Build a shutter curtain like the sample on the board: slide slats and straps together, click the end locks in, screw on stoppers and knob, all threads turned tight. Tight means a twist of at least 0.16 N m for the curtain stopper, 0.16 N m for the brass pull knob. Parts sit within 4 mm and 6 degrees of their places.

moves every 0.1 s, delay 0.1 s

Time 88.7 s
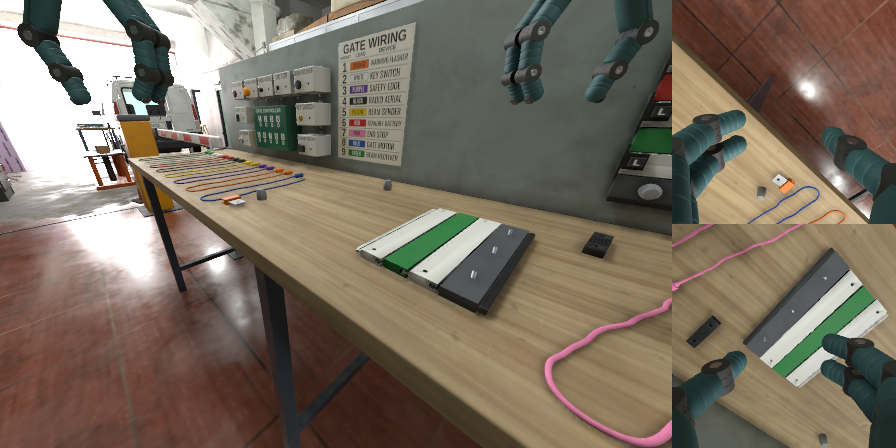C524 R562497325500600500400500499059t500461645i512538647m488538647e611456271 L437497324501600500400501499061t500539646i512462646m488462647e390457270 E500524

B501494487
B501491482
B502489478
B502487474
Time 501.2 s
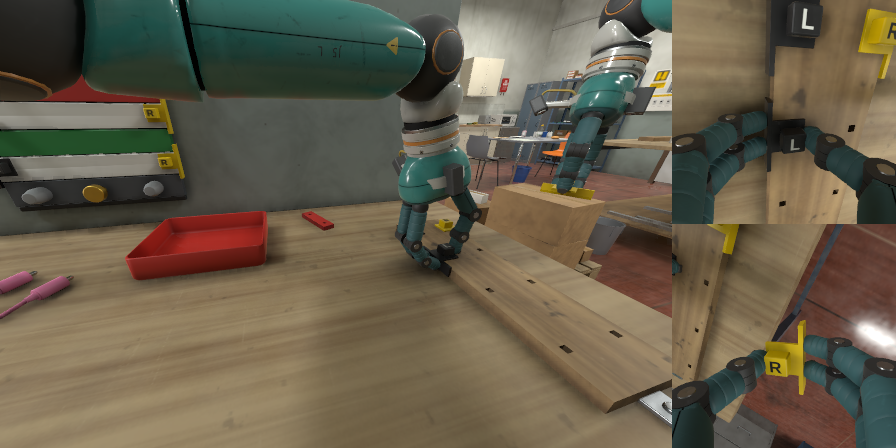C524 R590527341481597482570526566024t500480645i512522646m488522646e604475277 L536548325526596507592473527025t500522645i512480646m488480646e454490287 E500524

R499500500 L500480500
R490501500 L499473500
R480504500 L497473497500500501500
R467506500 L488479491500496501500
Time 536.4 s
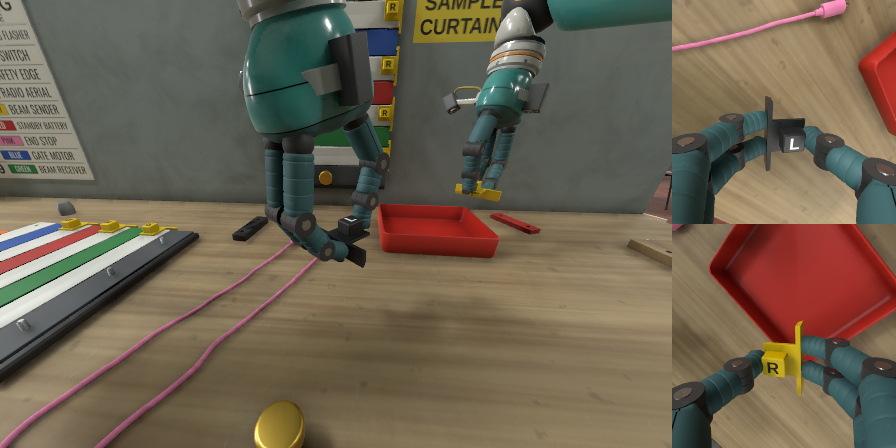C524 R552527337480596482570526566024t500479645i512520646m488520646e597478282 L501527299519596519570473566025t500521645i512480647m488480646e417482286 E500524

B484529536
B486526532
B488523528
B490519524
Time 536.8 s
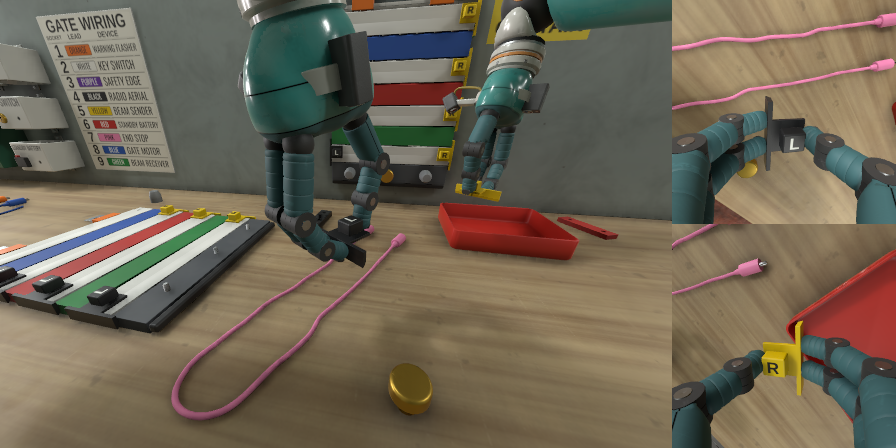C524 R552527337480597483570526566024t500479645i512520646m488520646e599478281 L501527299519596519570473566025t500521645i512480647m488480646e419482287 E500524

B492515518
B495511513
B497506507
B500503504
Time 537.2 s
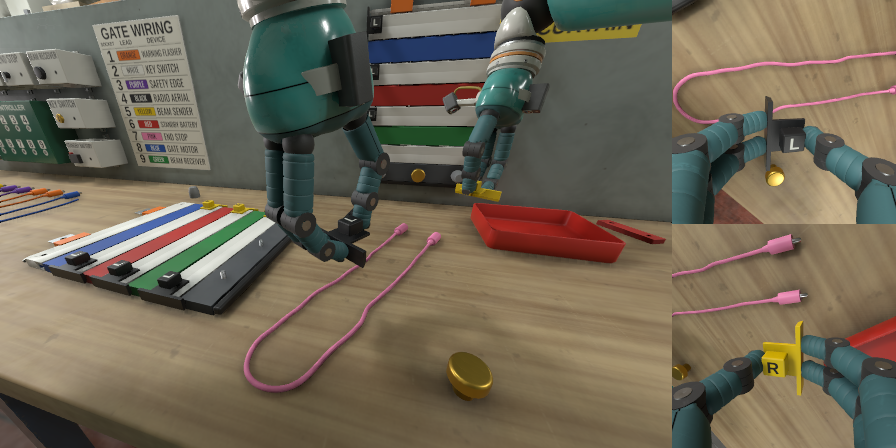C524 R552527337480597483570526566024t500479645i512520646m488520646e597478282 L501527299519596519570473566025t500521645i512480647m488480646e417482286 E500524

B505505508
B512510518
Rt500514496i500489497m500488496 L498501502 B518517529
B524523539
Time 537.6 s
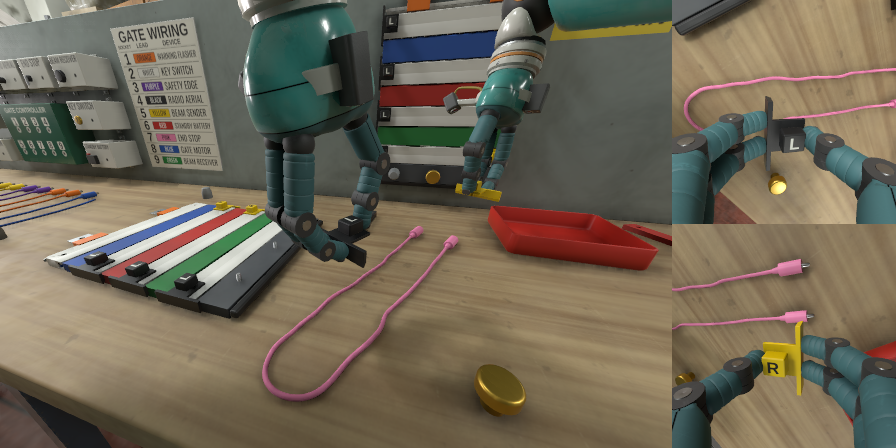C524 R552527337480596483570526566024t500478645i512520646m488520646e596478282 L501527299518596519570473566025t500521645i512480647m488480646e416482286 E500524

B529528547
B532532553
B535535557
B537537561
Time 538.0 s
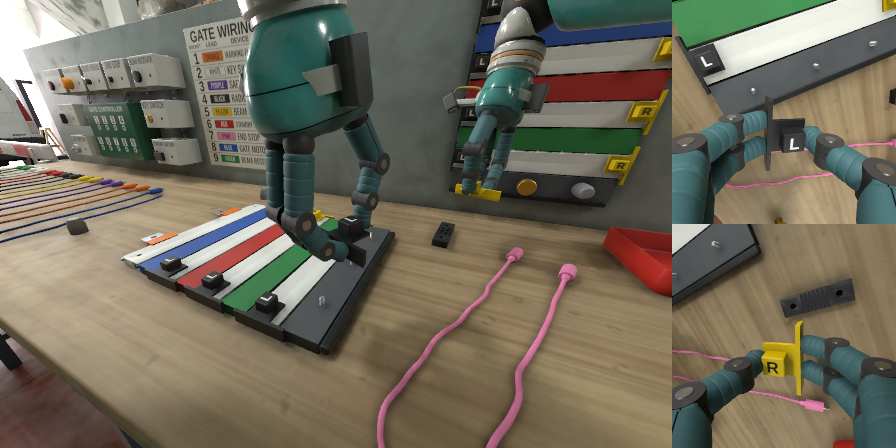C524 R552527337480596483570526566024t500478646i512520646m488520646e600478277 L501527299518596519570473566025t500521645i512480647m488480646e420482285 E500524

B537537562
B536536560
B534534557
B530531551
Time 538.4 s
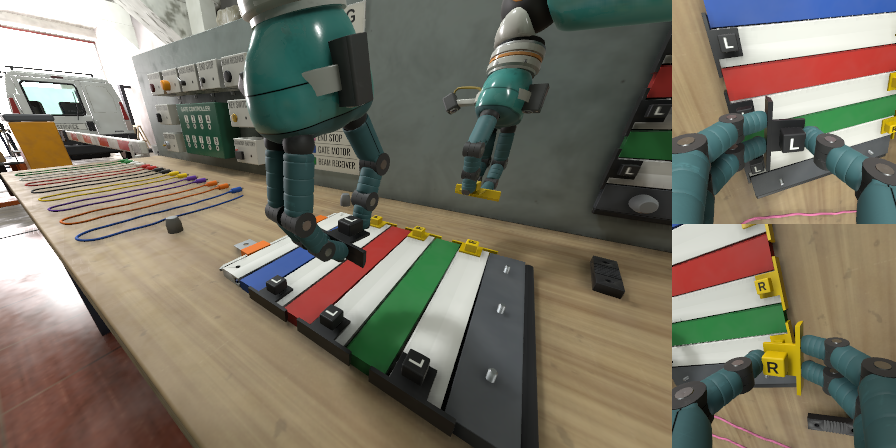C524 R552527337480596482570526566024t500478646i512520646m488520646e597478281 L501527299519596519570473566025t500521645i512480647m488480646e417482285 E500524

B527527545
B522522537
B517516528
B511509517
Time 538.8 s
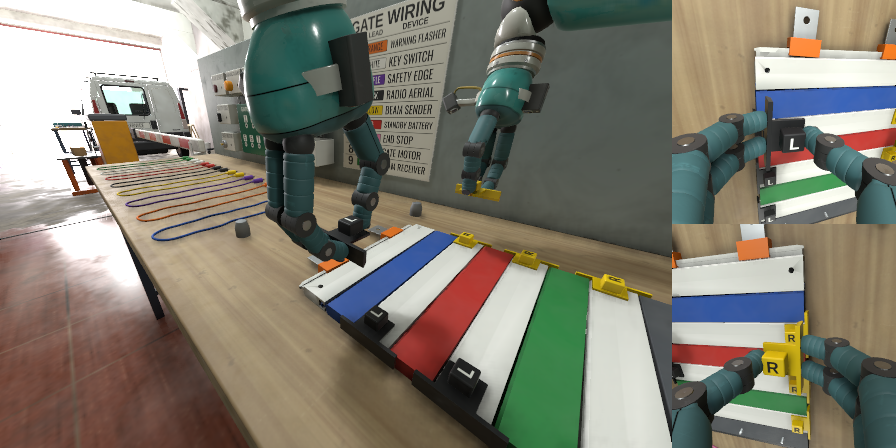C524 R552527337481596482570526566024t500478646i512520646m488520646e597478281 L501527299519596519570473566025t500521645i512480647m488480646e417482285 E500524

hold
hold
hold
hold
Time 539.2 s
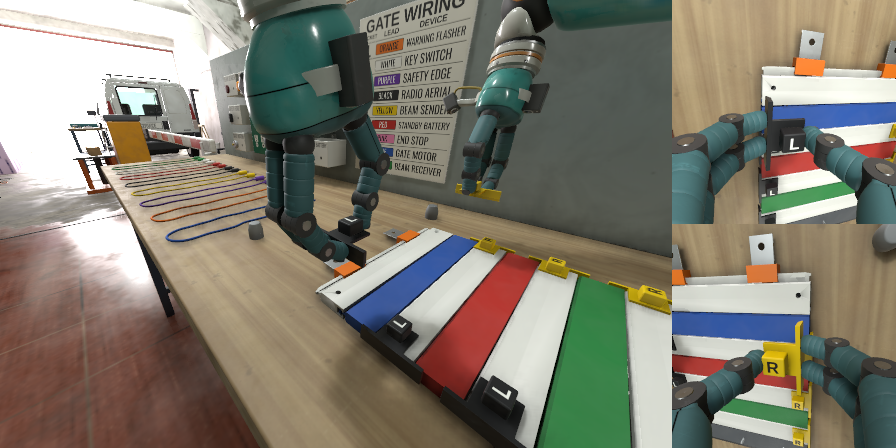C524 R552527337480596483570526566024t500478646i512520646m488520646e596478282 L501527299519596519570473566025t500521645i512480647m488480646e416482286 E500524

hold
hold
hold
Lt500486496m500513496
